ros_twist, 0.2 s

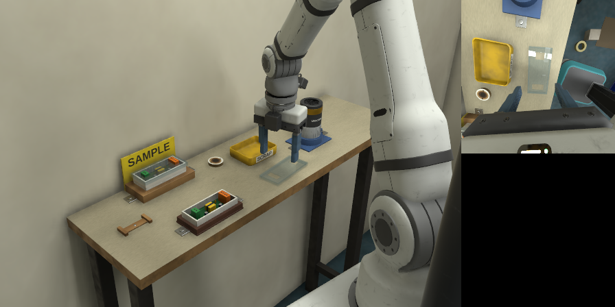R 512 -134 65, 0 -2 -100, -93 -38 0, 69. Base. Camera -256 561 654, 70 -51 -50, -59 -81 -1

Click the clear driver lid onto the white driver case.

twist: {linear: {x: 0.011, y: -0.071, z: -0.031}, angular: {x: 0.07, y: 0.01, z: -0.54}}
gripper: {position: 0.069}
cmd_vel: {linear: {x: 0.000, y: 0.000}, angular: {z: 0.00}}
